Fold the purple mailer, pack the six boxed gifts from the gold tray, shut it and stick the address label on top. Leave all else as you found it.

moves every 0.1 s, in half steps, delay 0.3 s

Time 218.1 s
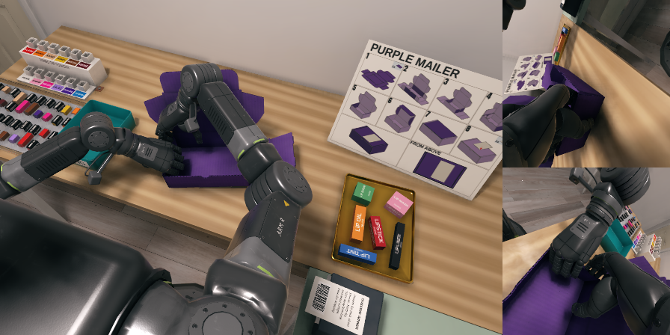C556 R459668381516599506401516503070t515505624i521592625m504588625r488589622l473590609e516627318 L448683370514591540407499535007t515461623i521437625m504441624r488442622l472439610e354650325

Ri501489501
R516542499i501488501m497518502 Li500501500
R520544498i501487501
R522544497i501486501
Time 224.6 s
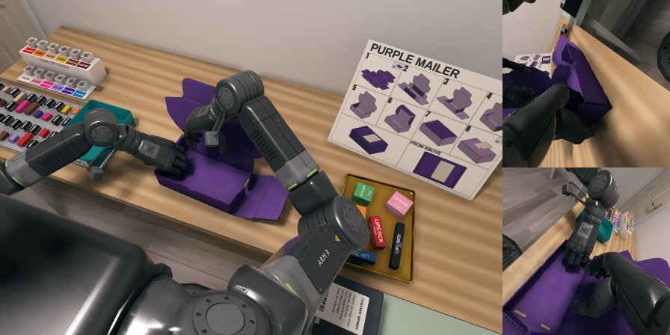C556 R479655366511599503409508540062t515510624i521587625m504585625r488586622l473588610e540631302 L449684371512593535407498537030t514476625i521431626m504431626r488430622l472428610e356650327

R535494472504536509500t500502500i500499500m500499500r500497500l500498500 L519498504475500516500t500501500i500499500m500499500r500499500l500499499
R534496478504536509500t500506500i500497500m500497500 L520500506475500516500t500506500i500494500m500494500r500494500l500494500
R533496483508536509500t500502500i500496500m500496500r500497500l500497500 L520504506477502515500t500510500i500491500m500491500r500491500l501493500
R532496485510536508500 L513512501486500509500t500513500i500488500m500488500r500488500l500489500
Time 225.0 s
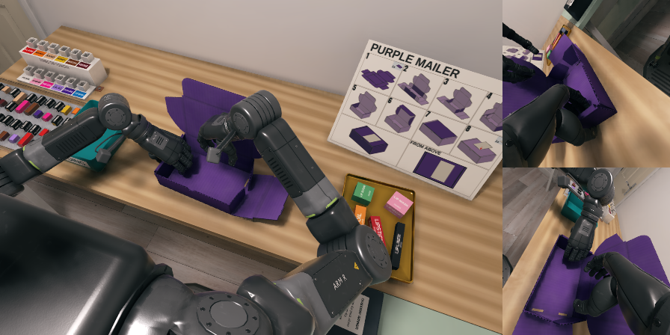C556 R486654359506600504423502564058t515512624i521586625m504584625r488584622l472586610e547634290 L451683371502599517407495537039t515480625i521426626m504426626r488425622l472424609e364648334

R532498487510536508500t500501500i500495500m500496500r500496500l500497500 L504520499t500501500i500501500m500501500r500501500l500501500
R530498489510534508500t500501500i500499500m500499500r500497500 L498516498500500500500t500501500i500499500m500499500r500499500l500498500
R531498493510534508500t500506500i500498500m500499500r500496500l500497500 Lt500496500i500502500m500502500r500502500l500502500
R532500495510534508500t500503500i500496500m500497500 Lt500496500i500502500m500501500r500500499l500500499
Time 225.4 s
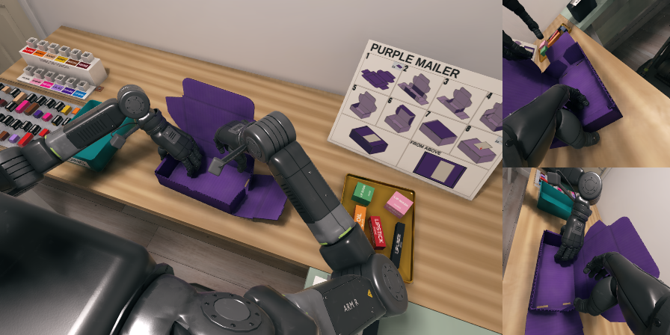C556 R494653356500600509443493582052t515514624i521582626m504580626r488581622l473582610e552637278 L454685372494600503408493538059t515491625i521417626m504417625r488415622l473414609e373647341

R532502495510536508500t500503500i500497500m500498500r500497500l500496500 L496514501t500491499i500505500m500503500l500502500
R529500494512536508500m500498500l500499500 L497514505501498504500t501488499i500507500m500504500r500507500l500506500
R529500492512536508500t500503500i500495500m500496500r500497500l500496500 L500514508501496504500i500506500
R529504490510534508500t500504499i500497499m500498499r500497500 L503512516503494504500t500491499m500502500
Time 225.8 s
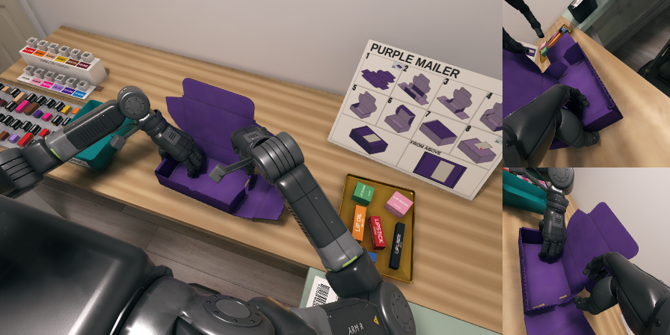C556 R501653355497599517467483593045t515518625i521578626m504577626r488577622l473579609e553640268 L455685371495600502408495539054t515488625i521419625m504419625r488418622l473417609e374647340

R529506490509534506500t500501500i500498500m500498500l500499500 L506512521503492504500t500493499i499504500
R531508483513534501500t500501500i500499500m500499500l500499500 L506512521503492504500t500496499m500499500
R533512473516534497500t500505499i500497500m500498500 L506512519503492504500t500498500i499502500
R533516462517534494500t500501500i500499500m500499500 L504512518t500499500m500498500
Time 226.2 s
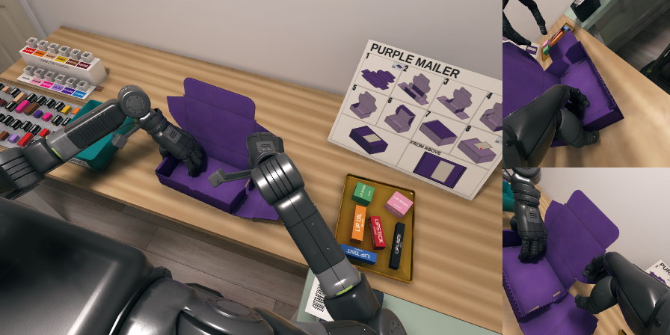C556 R507654353496596526493474596038t515521624i521574625m504574625r488574622l473575609e552644259 L455685373495600501407495536050t516486625i522419625m504422625r488425622l473422609e374647341

R530518459517534492500t500499500i500499500m500499500 L503512514503494504500t500499500i498500500
R527518455515534493500 L500518508
R525520454515534493500 L499522506t499500500
R523520456517534492500 L497522505
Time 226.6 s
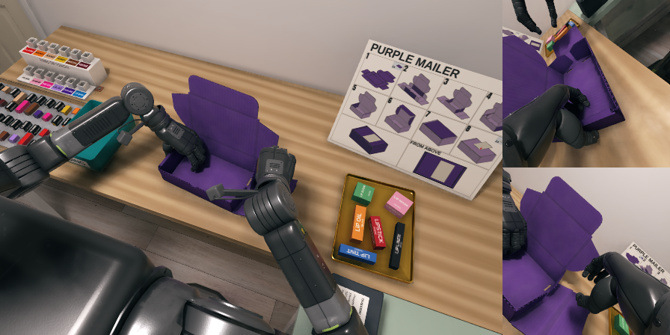C556 R514656347505593537517462591034t515523624i521572625m504573625r488573622l473575609e547649246 L457685376495600501406495533050t516486624i522421625m504421625r488425622l473422609e377646342

R524522458517532492500 Li499498501
R524524458515532493500 L495522505
R522526461515534493500
R511532467514534491500
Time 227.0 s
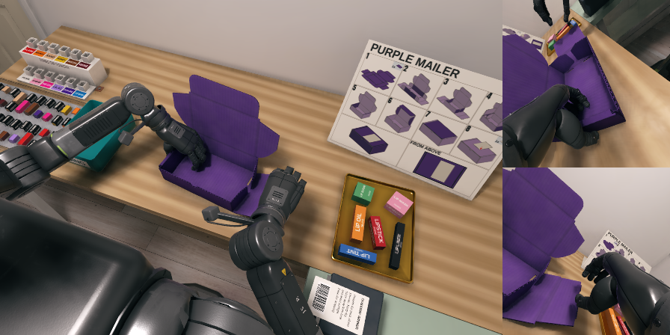C556 R520660337520587546537450579036t515521624i521572625m504572625r488573622l473575609e537653230 L457685376496600501405496531050t515487624i522422624m504422624r488425622l473422609e377646342

R501538473514534487500
R490544480511534485500e411520486
R483542485509532484500e422518500
R486526493506520489500e452510504 Lt501500500
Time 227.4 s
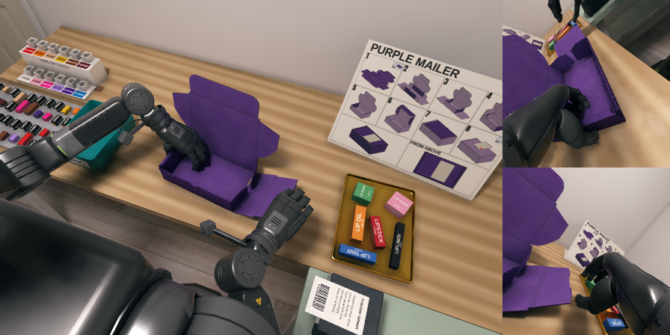C556 R525666328536580548551440561036t515521624i521572625m504572625r488573622l473575609e522656217 L457685376496600501405496531050t515487624i522422625m504422624r488425622l473422609e377646342

Re482502500
Lt500499500r500498500l500498500
Lr500494500l500495500
Lt500498500i499499501m500500501r500502500l500502500
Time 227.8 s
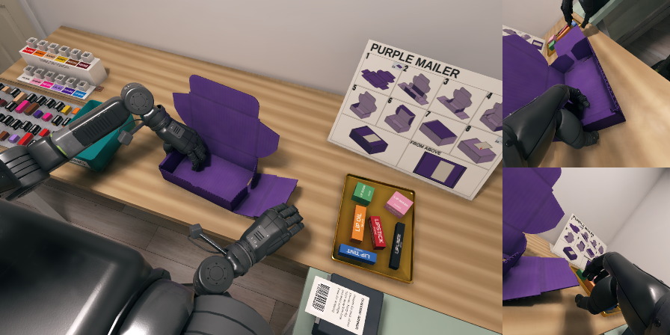C556 R522672325552573545555431547036t515521624i521572625m504572625r488573622l473575609e506659216 L457685376496600501405496531050t515487624i522422625m504421624r488425622l473422609e377646342

hold
R501500506
R502500508
hold
